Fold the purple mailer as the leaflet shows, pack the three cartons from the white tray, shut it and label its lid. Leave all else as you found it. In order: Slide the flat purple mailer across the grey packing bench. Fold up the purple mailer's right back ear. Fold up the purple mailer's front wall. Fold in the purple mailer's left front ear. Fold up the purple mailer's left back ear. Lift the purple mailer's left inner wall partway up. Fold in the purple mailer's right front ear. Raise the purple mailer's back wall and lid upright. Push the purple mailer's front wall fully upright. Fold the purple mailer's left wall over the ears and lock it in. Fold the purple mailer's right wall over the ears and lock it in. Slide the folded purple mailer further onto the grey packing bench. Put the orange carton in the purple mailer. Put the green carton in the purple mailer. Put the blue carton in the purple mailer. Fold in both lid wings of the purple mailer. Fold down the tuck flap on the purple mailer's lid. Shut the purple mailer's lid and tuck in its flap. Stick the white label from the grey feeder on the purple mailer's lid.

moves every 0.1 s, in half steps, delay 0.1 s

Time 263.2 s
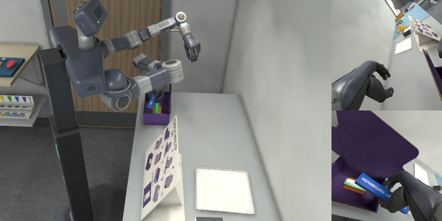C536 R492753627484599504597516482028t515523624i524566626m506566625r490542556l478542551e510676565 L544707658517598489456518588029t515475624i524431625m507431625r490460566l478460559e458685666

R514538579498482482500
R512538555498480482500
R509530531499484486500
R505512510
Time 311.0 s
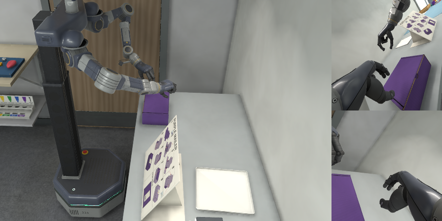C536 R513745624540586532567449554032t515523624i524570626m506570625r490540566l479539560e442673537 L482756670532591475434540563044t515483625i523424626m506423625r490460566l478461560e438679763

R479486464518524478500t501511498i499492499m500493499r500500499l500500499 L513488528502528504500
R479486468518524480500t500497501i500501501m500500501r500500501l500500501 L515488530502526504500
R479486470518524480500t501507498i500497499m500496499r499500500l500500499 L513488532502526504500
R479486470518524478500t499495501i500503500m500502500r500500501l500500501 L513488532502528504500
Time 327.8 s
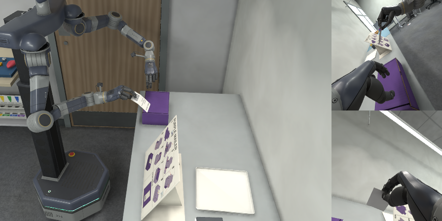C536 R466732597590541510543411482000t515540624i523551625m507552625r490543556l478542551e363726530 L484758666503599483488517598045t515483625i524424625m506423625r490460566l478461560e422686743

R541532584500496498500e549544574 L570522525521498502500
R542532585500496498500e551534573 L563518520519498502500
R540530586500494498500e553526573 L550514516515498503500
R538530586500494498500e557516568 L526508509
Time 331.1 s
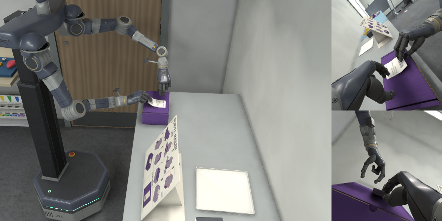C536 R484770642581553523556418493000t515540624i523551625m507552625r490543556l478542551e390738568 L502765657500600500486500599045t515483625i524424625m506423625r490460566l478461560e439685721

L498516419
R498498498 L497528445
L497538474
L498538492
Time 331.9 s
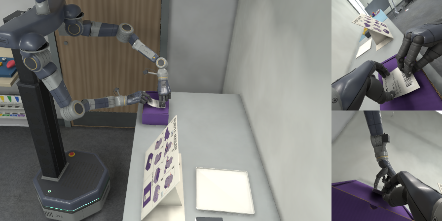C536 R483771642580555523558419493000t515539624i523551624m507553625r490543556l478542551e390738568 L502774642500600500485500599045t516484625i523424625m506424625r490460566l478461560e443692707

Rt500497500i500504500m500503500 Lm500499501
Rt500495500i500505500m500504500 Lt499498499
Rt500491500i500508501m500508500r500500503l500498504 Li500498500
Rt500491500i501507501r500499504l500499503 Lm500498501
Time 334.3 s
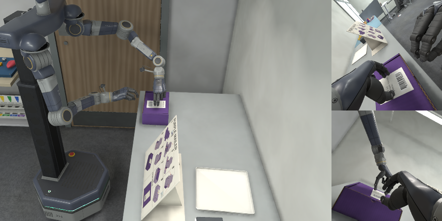C536 R462766642580555523558419493016t516531624i524562625m506562625r490540566l478539559e375743562 L494772642500600500496500600045t514483624i524423626m506423626r490460566l478461560e442689713

L498520498
hold
L498496500
L496480501t501500500m500498500
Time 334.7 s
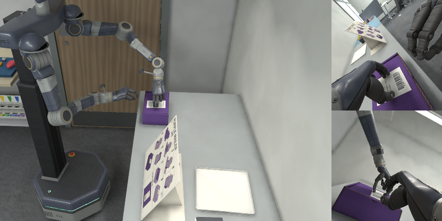C536 R462765642580555523558419493016t516531624i524562625m506562625r490540566l478539559e375743562 L494774642500600500495500600045t514483624i524423626m506424625r490460566l478461560e442691712

L484472501
L465476501
L457494500m500501500
L462512502m500501500
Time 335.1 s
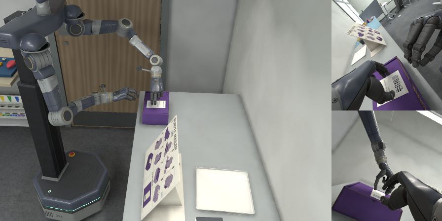C536 R463766642580555523558419493016t516531624i524562625m506562625r490540566l478539559e375743562 L489770642500600500496500600046t515483624i524423626m507422625r490460566l478461560e441687716

L478524500
L492528500
L498520498
L498510498
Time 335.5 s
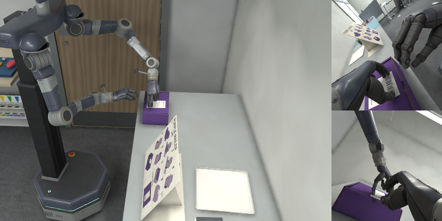C536 R463766642580555523558419493016t516531624i524562625m506562625r490540566l478539559e375743562 L485774642500600499495501600046t516484624i524423626m507424625r490460566l478461560e440689718

Lt499499500m500499501
hold
Lt499498500
Lm500498501
R498494498t499496500i500505500m500505500 L496504503t499502500i500495500m499493501
R495468497t499487500i500513500m500513500 L491474506t499511500i500486499m499484501
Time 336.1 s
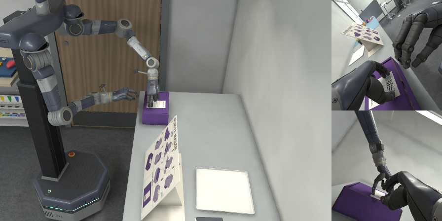C536 R462766642580555523558419493016t516531624i524562625m506562625r490540566l478539559e375743562 L485774642500600500495500600046t516484624i524423626m507424625r490460566l478461560e440689718

R492442489t500480500i500521500m500520500 L482442514t499513500i499486499m499482500
R493440463t500479500i500521500m500521500e495484456 L471432540t500509500i500493500m500492500
R493454434e500470431 L461444569t500502500m501501500
R496466419e498460421 L457454582i500502501m501504500
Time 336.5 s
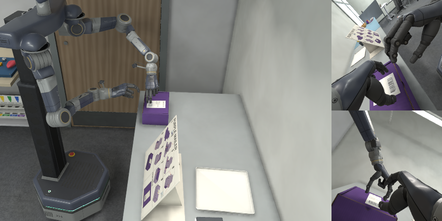C536 R462756639580555523558419493054t515513625i524582625m507582626r490540566l478539559e373742557 L482765647500600500495500600072t514495624i523410625m506408625r490460566l478461560e438681725

R497476415e494456422 L458460584
R498480419e492454428 L458464584i500501500
R499482425 L457464582
R498484439 L459464580
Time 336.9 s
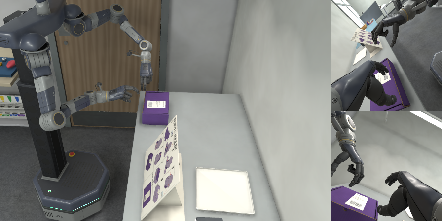C536 R461750620580555523558419493068t515506624i524588625m507588625r490540566l478539559e372732540 L473756665500600500495500600068t514495624i523412626m506412625r490460566l478461560e425673741

R499486453 L462466575
R499492474 L468472564
L477480547
L487490525
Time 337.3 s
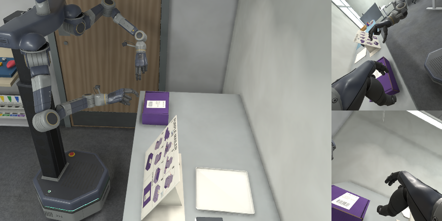C536 R461747610580555524558419493068t515506624i524588625m507588625r490540566l478539559e369726531 L465749682500600500496501600068t514495624i524412626m506412625r490460566l478461560e411668752

hold
hold
L500498498
hold
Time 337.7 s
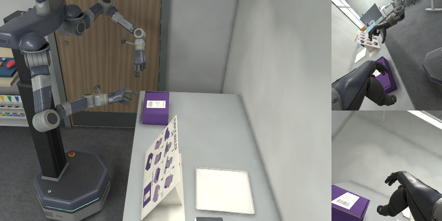C536 R461747610580555523558419493068t515506624i524588625m507588625r490540566l478539559e369726532 L464747685500600499496501600068t514495624i524412626m506412625r490460566l478461560e408667753

hold
hold
hold
hold
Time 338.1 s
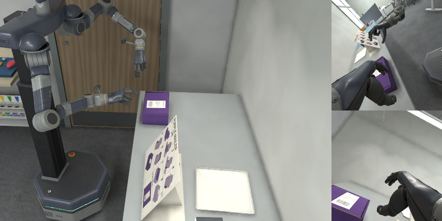C536 R461747610580555523558419493068t515506624i524588625m507588625r490540566l478539559e370726532 L464747685500600500496500600068t514495624i524412626m506412625r490460566l478461560e408667753

hold
hold
hold
hold
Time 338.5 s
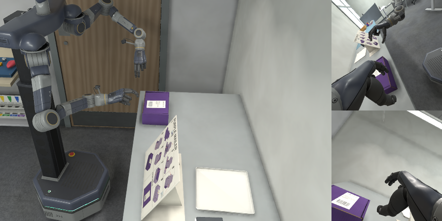C536 R461747610580555523558419493068t515506624i524588625m507588625r490540566l478539559e370726532 L464747685500600500496500600068t514495624i524412626m506412625r490460566l478461560e408667753

done
